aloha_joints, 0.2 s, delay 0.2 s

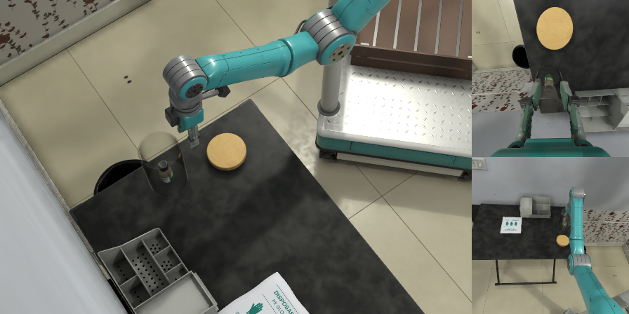R joints 48 48 70 0 -113 0, 808 -553 176, 7 -7 -100, 74 68 0, 37. Camera 1603 -192 1797, -42 -13 -90, -19 98 -6
[0.829, 0.846, 1.227, 0.002, -1.971, -0.001, 0.38]

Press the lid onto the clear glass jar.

[0.815, 0.611, 1.467, 0.002, -1.994, 0.000, 1.00]
